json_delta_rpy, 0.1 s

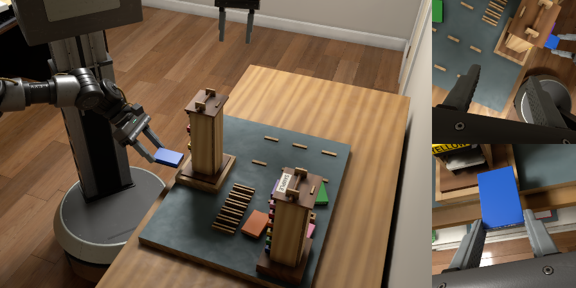R 499 42 909, 50 44 -74, 66 -75 0, 47. L 508 286 1204, 33 -26 -91, -62 -79 0, 57. Base. Camera 1441 -274 1756, -67 36 -64, 48 88 0

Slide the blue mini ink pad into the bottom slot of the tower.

{"right": {"position": {"x": -3.3, "y": 13.2, "z": -5.1}, "rotation": {"roll": 0.2, "pitch": -0.2, "yaw": -0.7}, "grip": 0.37}}
